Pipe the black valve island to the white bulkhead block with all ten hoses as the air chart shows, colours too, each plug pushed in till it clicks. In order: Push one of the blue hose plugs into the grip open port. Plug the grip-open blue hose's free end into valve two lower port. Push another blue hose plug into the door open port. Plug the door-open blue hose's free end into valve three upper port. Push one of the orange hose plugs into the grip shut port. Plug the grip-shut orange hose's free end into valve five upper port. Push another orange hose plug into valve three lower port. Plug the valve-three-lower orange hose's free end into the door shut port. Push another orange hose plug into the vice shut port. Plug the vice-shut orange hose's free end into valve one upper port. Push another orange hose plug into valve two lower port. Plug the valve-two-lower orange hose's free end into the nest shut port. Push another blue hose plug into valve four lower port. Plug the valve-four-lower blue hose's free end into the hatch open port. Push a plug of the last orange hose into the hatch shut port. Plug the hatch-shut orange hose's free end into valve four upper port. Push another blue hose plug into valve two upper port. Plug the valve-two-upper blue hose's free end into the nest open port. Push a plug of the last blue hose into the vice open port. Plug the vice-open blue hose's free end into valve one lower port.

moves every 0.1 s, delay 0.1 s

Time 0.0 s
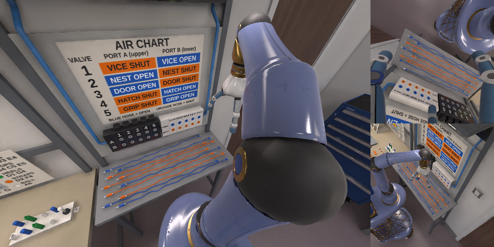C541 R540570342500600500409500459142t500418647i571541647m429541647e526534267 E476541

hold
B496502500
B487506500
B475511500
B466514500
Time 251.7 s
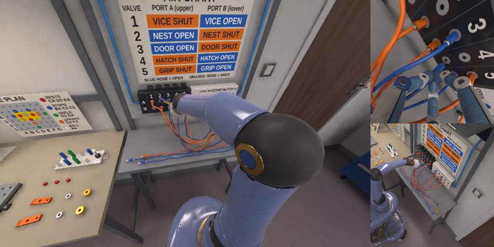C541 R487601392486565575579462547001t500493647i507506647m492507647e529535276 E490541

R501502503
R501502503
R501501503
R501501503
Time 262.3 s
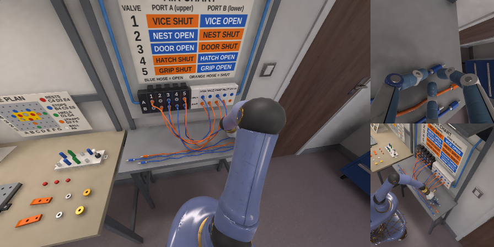C541 R584647393553572544584465457019t500483647i515509646m485509647e541547308 E490541

R500508502e470505514
R500506500t500499500e472505511
R501505500500500499500e482505507
Rt500496501e492503504
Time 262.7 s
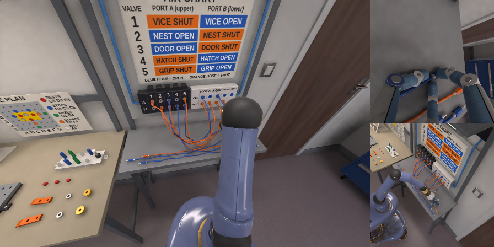C541 R584650394553572545583466457016t500486645i515509646m486510646e530549312 E490541

Rt500495502
Rt500494503m497499501
Rt500494503m497499501
Rt500499502i497498500m501497500
Rt500501502m503497501
Rt500502501i496498500
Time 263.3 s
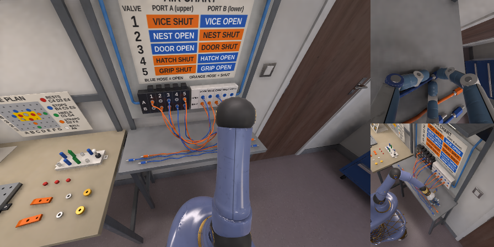C541 R584650394553572545583466457014t500487645i514508646m487508646e530549312 E490541

Rt500502501i496498500m503497500
Rt500502501i496498500m504496500
Rt500502501i496498500m504496500
Rt500503501i498499500m504496500
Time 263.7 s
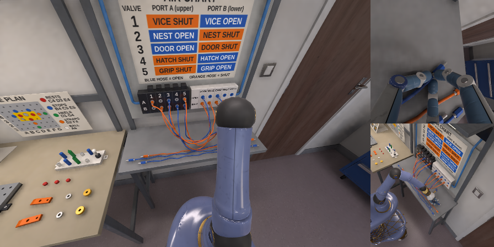C541 R584650394553572545583466457006t500490646i510506647m491507647e530549312 E490541

Rt500504501i500500499m500498499
Rt500505497i491495495m509493494
Rt500505497m510492494
R501502500
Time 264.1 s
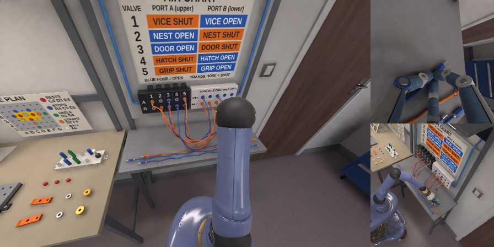C541 R585650394553572545583466457004t500492646i510505646m492507648e530549312 E490541

R500498500
R500493499i491495496
R499486498
R497484498
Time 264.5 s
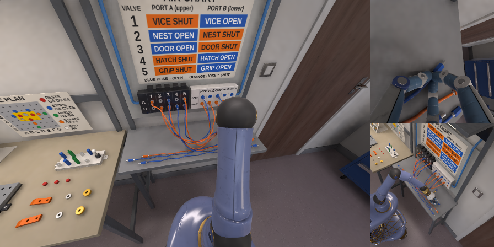C541 R584648394553572545583465457001t500491647i506503645m492507648e530547309 E490541

R498489498
hold
R500500500
hold
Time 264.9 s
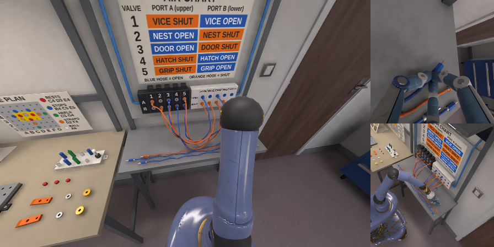C541 R584644393553572545583465457001t500491647i506503645m492507648e531546307 E490541

hold
Ri501501501
hold
Ri501501501
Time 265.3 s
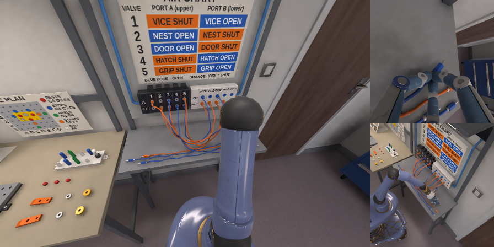C541 R584644393553572544583465457002t500491647i507504646m492507648e531546307 E490541

hold
hold
hold
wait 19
R512500500
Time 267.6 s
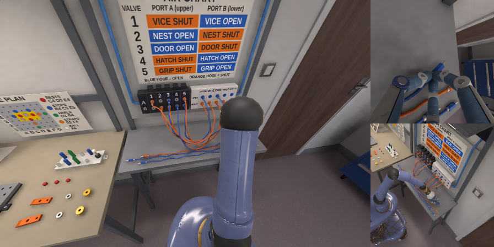C541 R584644393553572544583465457002t500491647i507504646m492507648e531546307 E490541

R523499500500499500500
R531494499500496500500
R530487499501492500500
R524476498501487501500
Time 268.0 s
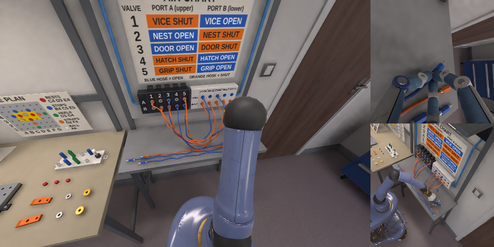C541 R595642393551572547585465461002t500491647i507504646m492507648e536546307 E490541

R516467497501483501500
R509462497502481500500
R503463497502481499500
R498463498502482500500
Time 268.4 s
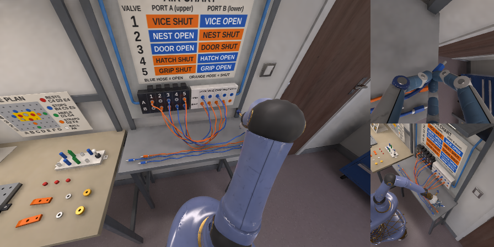C541 R599630393539571558592465480002t500491647i507504646m492507648e548541292 E490541

R494462498502481500500e521496463
R489461500502480500500e516497467
R483462502502479500500
R479461505502479501500
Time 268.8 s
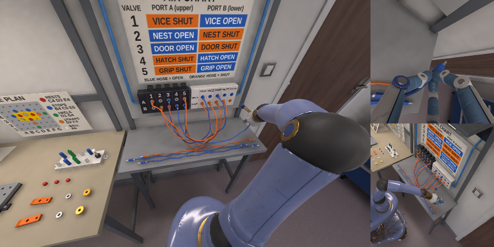C541 R595614392524570568593464504002t500491647i507504646m492507648e555539278 E490541

R476461508502479501500
R472462513501479501500
R469463518501479500500
R469468522501481500500
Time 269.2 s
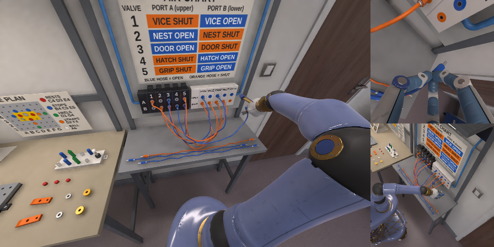C541 R584598396503569572588464530002t500491647i507504646m493506648e562541274 E490541

R473475524501484501500
R481484521501488501500
R488492517501491501500
R494497511501494500500
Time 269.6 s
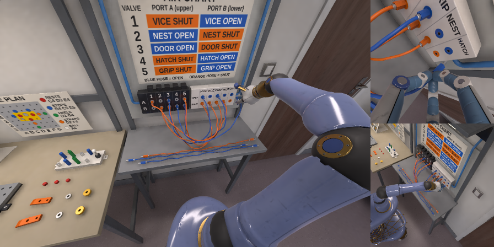C541 R574589405488568572580463548002t500491647i507504646m493506648e568545280 E490541

hold
hold
hold
hold
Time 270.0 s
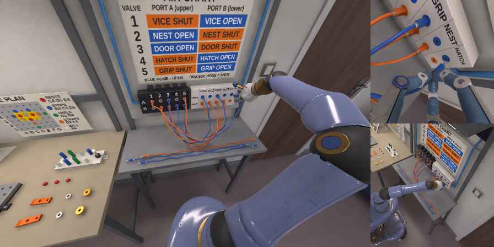C541 R573589407486568572578463550002t500491647i507504646m492506648e570546281 E490541

R498501505499499500500
R497503509498498500500
R498505508
R500503505499500500500
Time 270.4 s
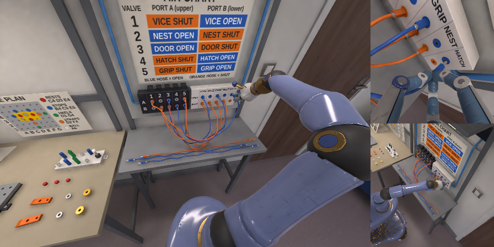C541 R572590409484569571577464552002t500491647i507504646m492506648e571547284 E490541

R501502502
R501502503
R501502502
R500501503
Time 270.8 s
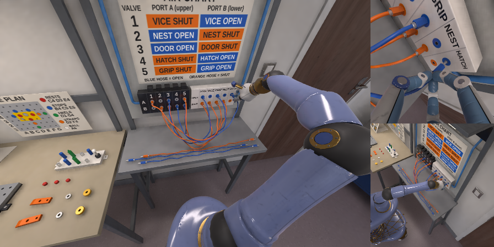C541 R573591410485569570577464552002t500491647i507504646m492506648e571548286 E490541

R500501503
R500501503
R500500502
R500499503i499499500
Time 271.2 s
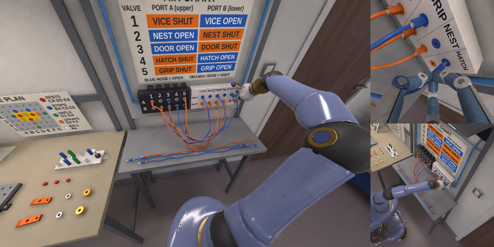C541 R573591411484569570577464552002t500491647i507504646m492506648e571548287 E490541

hold
hold
R499500501
hold
R499500502
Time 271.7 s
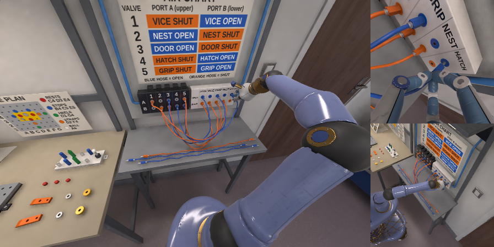C541 R573591412485569570577464552002t500491647i507504647m492506648e571548288 E490541

R499500505
R499500509
R498500513
R497500514i501501501
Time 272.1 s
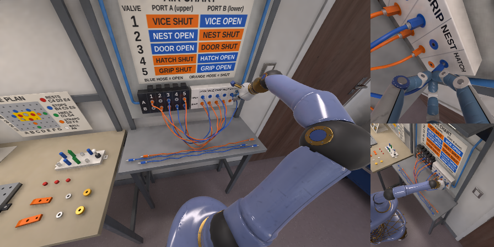C541 R572591414485570570577464552001t500491647i505503646m492505648e571549291 E490541

R497501515i502502502
R496502516i505505504
R497502513i509508506
Ri511511507
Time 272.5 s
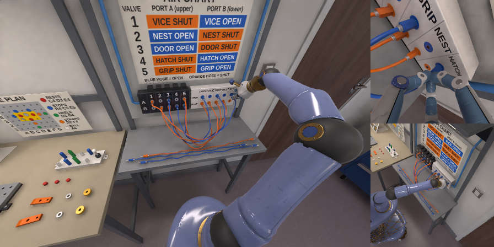C541 R572590417485570570577465553000t500490647i503500644m490502647e571551294 E490541

R498503506i513514508m512497495
R498504501i512515508
R499503498i512515507
R500503496
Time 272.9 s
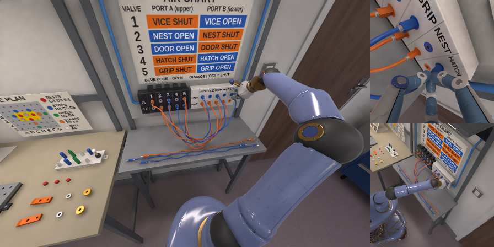C541 R572590416485570570577464552000t500491647i504503645m491504648e571549292 E490541

R500502498i505501502
Ri505499502
Ri505497502
Ri506496502
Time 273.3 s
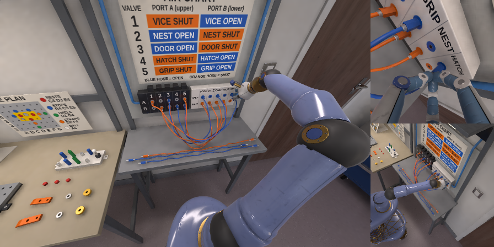C541 R572591415485569571577464552000t500492646i506504646m493505648e571549290 E490541

Rt500497500i503501500m498500498
Rt500490500i509505500m492503498
R500501501t500487500i512507500m490504498
R500500501t500488500i512507501
R500498500t500497500i506503501m497502500
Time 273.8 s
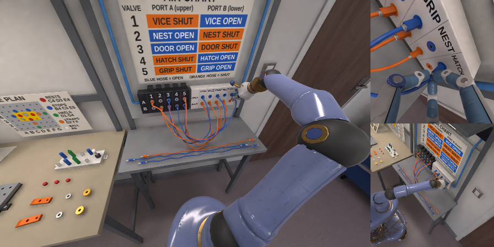C541 R572591415485569570577464552018t500482646i514508646m485508646e571549291 E490541

R501495495t500502501i500500501m500500501
R502491490e502498491
R504486485t500502500i498499500e500495486
R505481480i498499500m501500500e496492482
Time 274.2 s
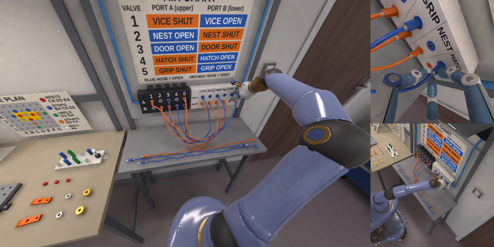C541 R573588412485569570577464552021t500482647i517510647m484509646e571548287 E490541

R503481481
R503485485
R503492492
hold
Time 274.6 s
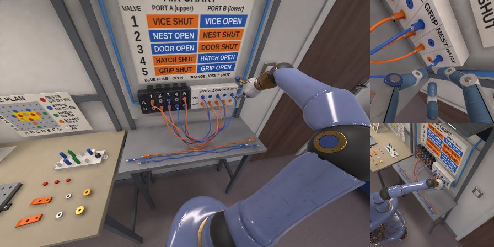C541 R574582405485569570577464552019t500482646i515509647m484509646e569545281 E490541

hold
hold
Re495498501
R500501500e486494503
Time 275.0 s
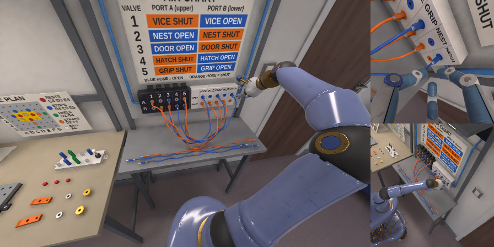C541 R575582405485569570577464552019t500482646i515509647m484509646e569545282 E490541

Re479491504
Re478492506
Re479493506
R500500500e480494507
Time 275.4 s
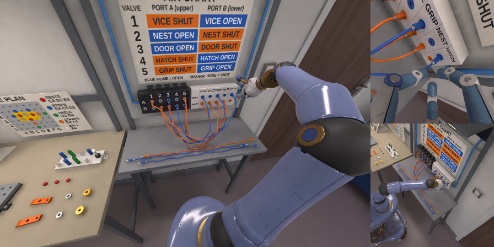C541 R574581405484569570577464552019t500482646i515509647m484509646e560542284 E490541

Re482495507
Re483496507
R500500500e484497507
R500501500e485498507
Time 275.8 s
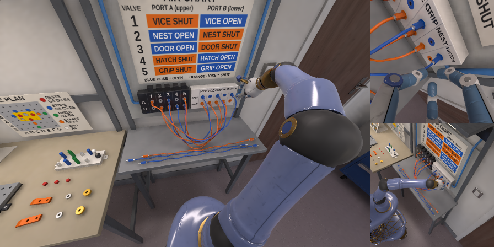C541 R574581405484569571577464552019t500482646i515509647m484509646e553540286 E490541

Re486498507
Re487499507
Re488499507
R500500500499501500500t500499500i501501500m499500500e488499506
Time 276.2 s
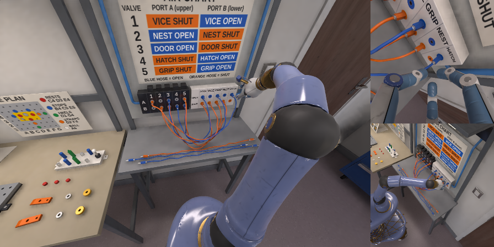C541 R574581405484569571578465552019t500482646i515509647m484509646e547540289 E490541

R503499494499503500500e489497498
R507499485500507500500
R514504476500511499500
R519512471499514499500
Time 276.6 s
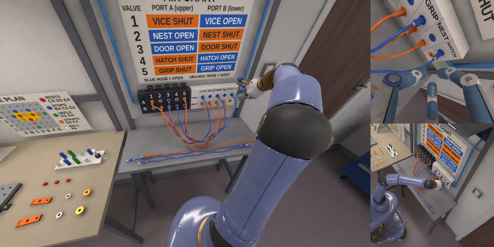C541 R578582399490569572582464545021t500481647i516510647m484509646e543538285 E490541

R523522471498517500500
R525529471499518500500
R525535474499519500500
R524538478499519500500
